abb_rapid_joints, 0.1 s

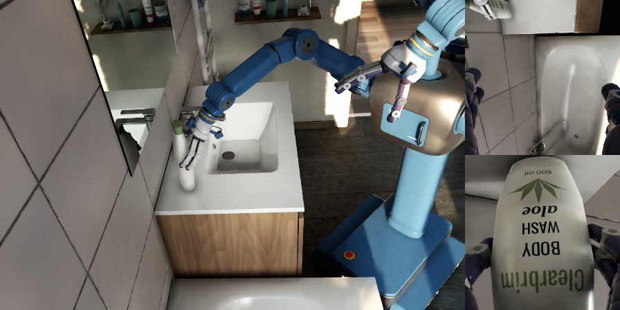R joints 136 17 63 -31 -34 -63, 774 -431 1012, 59 -26 -77, 40 92 0, 93, tips 0 -58 146, 12 54 147, -12 50 147. L joints 172 -7 65 32 -82 -45, 550 65 1301, 35 -44 -82, -53 63 -57, 126, tips 0 76 145, 12 -74 147, -12 -74 146. Torso joints 606. Camera 1270 463 1796, -48 -61 -62, -74 67 -9
T_ROB_R: MoveAbsJ [136.4,17.1,62.9,-30.7,-33.8,-62.9], vmax, fine, tool0;
T_ROB_R: g_MoveTo 92.9;
T_ROB_R: Set_thumb [0.0,-58.1,145.7];
T_ROB_R: Set_index [11.5,53.5,146.6];
T_ROB_R: Set_middle [-11.5,50.2,146.9];
T_ROB_L: MoveAbsJ [172.0,-6.6,64.6,32.2,-82.5,-45.1], vmax, fine, tool0;
T_ROB_L: g_MoveTo 126.1;
T_ROB_L: Set_thumb [0.0,75.5,145.2];
T_ROB_L: Set_index [11.5,-73.9,147.0];
T_ROB_L: Set_middle [-11.5,-74.1,146.5];
Set_torso [605.6];

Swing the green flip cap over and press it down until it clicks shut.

T_ROB_R: MoveAbsJ [136.4,17.1,62.8,-30.6,-33.8,-63.0], vmax, fine, tool0;
T_ROB_R: g_MoveTo 77.7;
T_ROB_R: Set_thumb [0.0,-41.1,146.7];
T_ROB_R: Set_index [11.5,39.5,147.6];
T_ROB_R: Set_middle [-11.5,37.2,146.9];
T_ROB_L: MoveAbsJ [173.0,-6.6,64.6,32.2,-82.5,-45.1], vmax, fine, tool0;
T_ROB_L: Set_thumb [0.0,75.6,144.8];
T_ROB_L: Set_index [11.5,-74.3,146.8];
T_ROB_L: Set_middle [-11.5,-73.5,146.9];
